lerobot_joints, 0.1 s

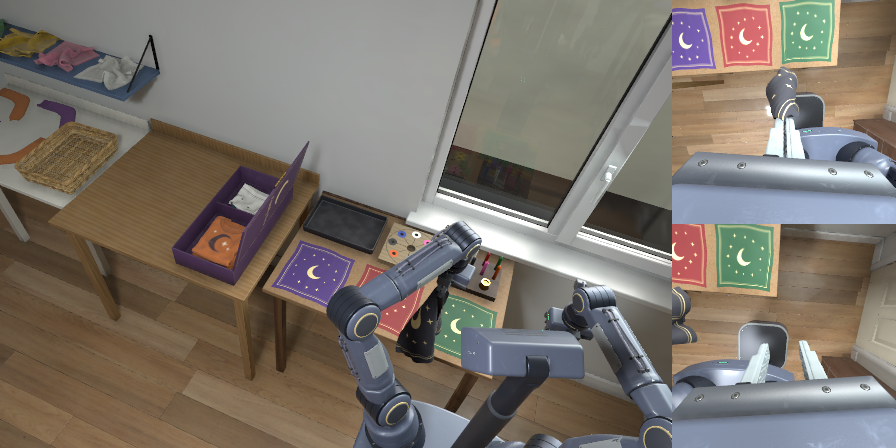R joints -65 -1 -36 101 -22 82 21, 360 -164 452, 14 0 -99, 17 -99 2, 39. L joints -34 0 -2 92 -20 93 24, 348 153 501, 11 -1 -99, -14 -99 -1, 2. Torso joints 570. Base. Camera -486 198 1564, 64 21 -74, 39 -92 7
{"right_j1.pos": -64.9, "right_j2.pos": -1.0, "right_j3.pos": -36.3, "right_j4.pos": 101.3, "right_j5.pos": -22.1, "right_j6.pos": 82.5, "right_j7.pos": 20.8, "right_grip.pos": 35, "left_j1.pos": -34.3, "left_j2.pos": 0.1, "left_j3.pos": -1.6, "left_j4.pos": 92.4, "left_j5.pos": -19.9, "left_j6.pos": 92.9, "left_j7.pos": 23.6, "left_grip.pos": 2, "t1.pos": 570.1, "forward.pos": 0.0, "left.pos": 0.0, "turn_left.pos": 0.0}

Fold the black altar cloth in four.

{"right_j1.pos": -64.8, "right_j2.pos": -0.9, "right_j3.pos": -36.4, "right_j4.pos": 101.3, "right_j5.pos": -22.0, "right_j6.pos": 82.4, "right_j7.pos": 20.6, "right_grip.pos": 35, "left_j1.pos": -34.3, "left_j2.pos": 0.2, "left_j3.pos": -1.6, "left_j4.pos": 92.4, "left_j5.pos": -19.9, "left_j6.pos": 92.9, "left_j7.pos": 23.6, "left_grip.pos": 0, "t1.pos": 570.1, "forward.pos": -39.4, "left.pos": 29.0, "turn_left.pos": -0.1}
